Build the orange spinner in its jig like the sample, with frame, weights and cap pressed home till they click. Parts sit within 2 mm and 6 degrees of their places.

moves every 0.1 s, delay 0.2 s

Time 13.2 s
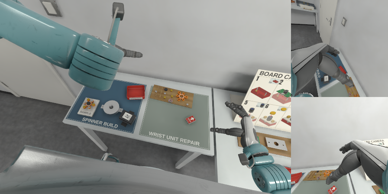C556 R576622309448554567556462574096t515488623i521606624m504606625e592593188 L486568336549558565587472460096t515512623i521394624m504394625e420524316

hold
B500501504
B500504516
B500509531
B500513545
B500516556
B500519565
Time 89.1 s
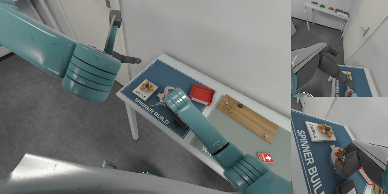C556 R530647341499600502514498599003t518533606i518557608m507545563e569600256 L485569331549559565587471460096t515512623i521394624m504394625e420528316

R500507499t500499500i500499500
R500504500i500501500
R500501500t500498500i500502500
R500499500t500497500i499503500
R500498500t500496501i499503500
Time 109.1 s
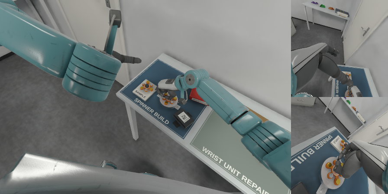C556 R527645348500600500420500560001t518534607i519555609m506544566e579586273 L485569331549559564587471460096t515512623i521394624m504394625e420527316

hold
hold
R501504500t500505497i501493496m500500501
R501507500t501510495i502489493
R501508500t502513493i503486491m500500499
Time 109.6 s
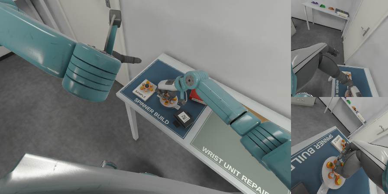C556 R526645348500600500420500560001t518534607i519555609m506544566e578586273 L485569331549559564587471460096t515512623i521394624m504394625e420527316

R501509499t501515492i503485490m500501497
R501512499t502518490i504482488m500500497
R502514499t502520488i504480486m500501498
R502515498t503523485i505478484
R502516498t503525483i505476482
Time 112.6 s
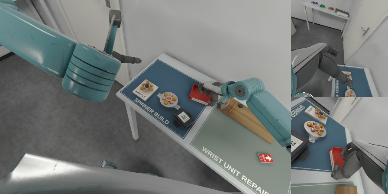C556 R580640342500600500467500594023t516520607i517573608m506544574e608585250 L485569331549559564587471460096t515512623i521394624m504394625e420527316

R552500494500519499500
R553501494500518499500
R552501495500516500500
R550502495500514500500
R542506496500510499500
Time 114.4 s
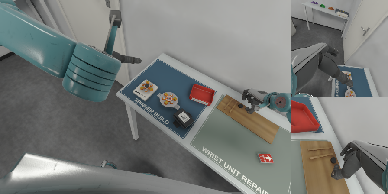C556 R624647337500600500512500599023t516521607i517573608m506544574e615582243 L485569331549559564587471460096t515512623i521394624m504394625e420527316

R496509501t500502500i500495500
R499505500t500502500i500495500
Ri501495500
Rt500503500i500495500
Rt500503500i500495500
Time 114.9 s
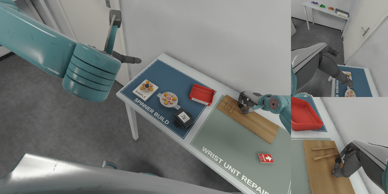C556 R622651337500600500512500599013t517526607i517565608m506544574e612584245 L485569331549559564587471460096t515512623i521394624m504394625e420527316

Rt500504500i500495500
Rt500500499i500499499
R500501500t500502498i500498498
Rt501503498i501497498m500500497
hold
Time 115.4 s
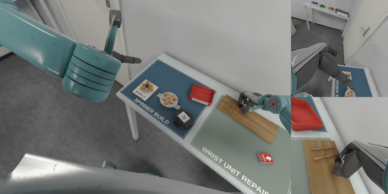C556 R622651337500600500512500599009t517528607i518561608m507544574e612584245 L485569331549559564587471460096t515512623i521394624m504394625e420527316

Rt500504498i501495498m500500497
Rt500504498i501494498m500500497
Rt500505497i501493497m500500497
hold
Rm500500497
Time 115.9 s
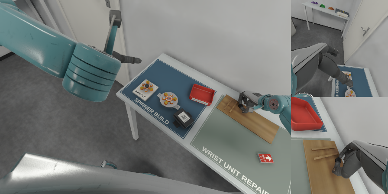C556 R622651337500600500512500599008t518530607i518561608m507544569e613584245 L485569331549559564587471460096t515512623i521394624m504394625e420527316

hold
R500497500m500500497
R499489500
R494480501t499503498i501494497m500500497
R485476501t499501499i500495498m500501498
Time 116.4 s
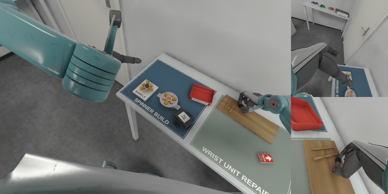C556 R622650337500600500512500599008t518530607i518562608m507544565e613583244 L485569331549559564587471460096t515512623i521394624m504394625e420527316

R473480503i500496498m500501500
R462490504500499500500i501496498m500500502
R455498505m500500503
R453500504500498500500
R453500505500498501500e486509508
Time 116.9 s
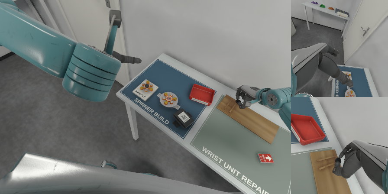C556 R609642339500600500511500599009t518530607i518562608m507544565e611585243 L485569331549559564587471460096t515512623i521394624m504394625e420527316

R454500505500498501500
R454499505500498500500
R453500504500498500500
R453500504500498500500
R454500505500498500500
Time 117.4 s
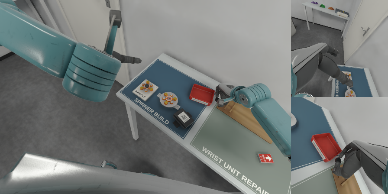C556 R585642341500600500508500600009t518530607i518561608m507544566e602591248 L485569331549559564587471460096t515512623i521394624m504394625e420527316

R454500505500498500500
R454500505
R454500504500498500500
R454500505
R456500504
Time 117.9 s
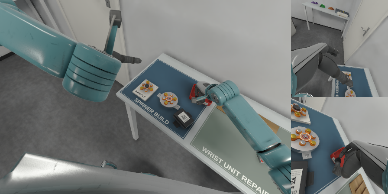C556 R561642344500600500505500600009t517530607i518561608m507544566e589595254 L485569331549559564587471460096t515512623i521394624m504394625e420527316

R459500504500499500500
R465501503e479500511
R470501503e483499510
R476501502
R481501502
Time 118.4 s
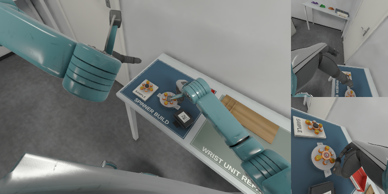C556 R540642346500600500503500600009t517530607i518561608m507544566e577596260 L485569331549559564587471460096t515512623i521394624m504394625e420528316

R488500501
hold
R499500500
hold
hold
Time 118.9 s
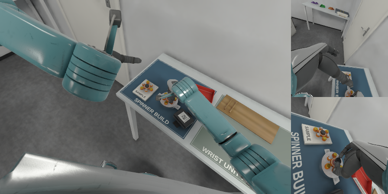C556 R533642347500600500504500600009t517530607i518561608m507544566e573596261 L485569331549559564587471460096t515512623i521394624m504394625e420527316

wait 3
R501503500
R501506500
R501508500
R500507500
R500505500
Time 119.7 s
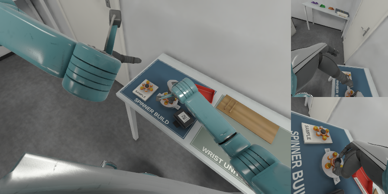C556 R533644347500600500503500600009t517530607i518561608m507544566e573596261 L485569331549559564587471460096t515512623i521394624m504394625e420527316

R500504500
hold
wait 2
R500503500t500504497i501493497m500499501
R500506499t501509495i502489494
R500508499t501514493i503485492m500500499
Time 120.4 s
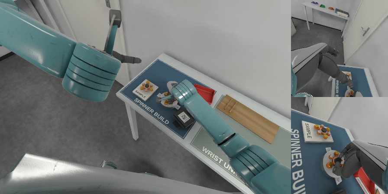C556 R533646347500600500503500600009t517530607i518561608m507544566e572596261 L485569331549559564587471460096t515512623i521394624m504394625e420527316

R501511499t501516491i503482490m500501498
R500513499t502519490i503480488m500500497
R500515498t503522488i501478486m500501497
R501516498t504524486i502476484
Rt505527484i505474482
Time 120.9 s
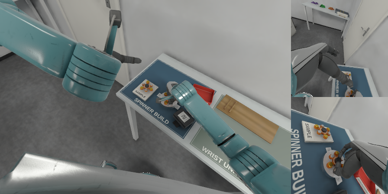C556 R533646348500600501503499600009t516530606i519562608m507544564e572597261 L485569331549559565587471460096t515512623i521394624m504394625e420528316

R501516499
hold
hold
hold
hold
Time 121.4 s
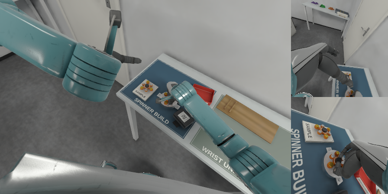C556 R533646348500600502503498600009t516530606i518562608m507545563e572597261 L485569331549559565587471460096t515512623i521394624m504394625e420528317

hold
hold
R501511499t504523487i505477485
R501507499t501510495i502489495
R500504500t500499500i500499500
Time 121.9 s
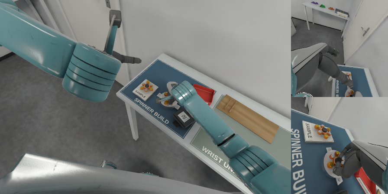C556 R533646348500600501503499600009t517530607i518562608m507545563e572596261 L485569331549559565587471460096t515512623i521394624m504394625e420528316

R500501500i500501500
R500500500t499497500i500502500
Rt499497500i499503500
R500497500t499495500i499506500m500500501
R500493500t500491501i499511500m500499505
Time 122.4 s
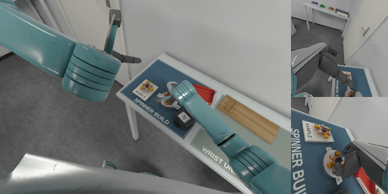C556 R533646347500600500503500600011t516528607i518563608m507545563e572596261 L485569331549559564587471460096t515512623i521394624m504394625e420527316

R500485500t499490501i498512500m500498507
R500479499501500500500t499494500i499509500m500498508
R500479497507499500500t500497499m500500506
R500482495514499500500
R500486493517499500500m500501502
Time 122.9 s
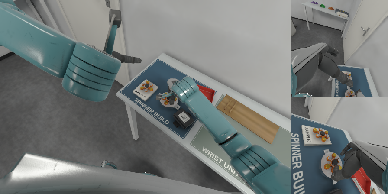C556 R533638347500600504503496600028t515517607i516577608m507543572e574597260 L485569331549559564587471460096t515512623i521394624m504394625e420527315

R501487493518498500500
R501489494518498500500
R500490493518498501500e510507477
R500491493517499501500
R500491493517499500500
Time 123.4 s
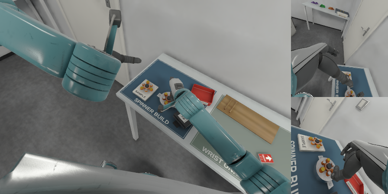C556 R533631344499594535500465594029t516517607i516577608m507544574e579601247 L485569331549559564587471460096t515512623i521394624m504394625e420527316

R500491493518499500500
R501491492518498500500
R501490492518498500500
R501490492518499500500
R500490492516499500500
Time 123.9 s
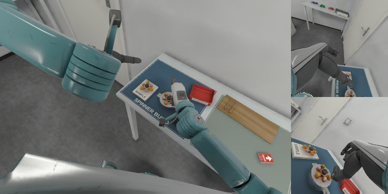C556 R534625342498578562498437578029t516517607i516577608m507544574e580605234 L485569331549559564587471460096t515512623i521394624m504394625e420527316

R500491492514499500500e494503480
R500493495509499500500e497501489
hold
hold
hold
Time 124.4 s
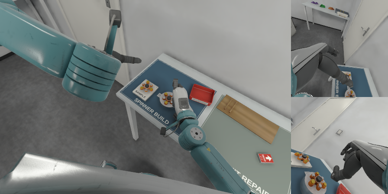C556 R534621339497564576497423564029t516517607i516577608m507544574e577606226 L485569331549559564587471460096t515512623i521394624m504394625e420527316

hold
hold
hold
hold
hold
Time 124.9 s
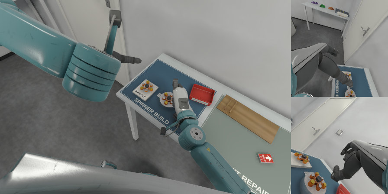C556 R534621339497564576497423564029t516517607i516577608m507544574e577606226 L485569331549559564587471460096t515512623i521394624m504394625e420527316

hold
hold
hold
hold
hold
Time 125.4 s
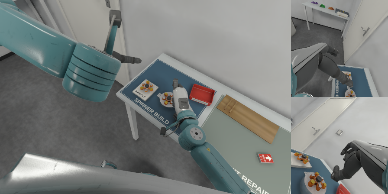C556 R534621339497564576497423564029t516517607i516577608m507544574e577606226 L485569331549559564587471460096t515512623i521394624m504394625e420527316

done
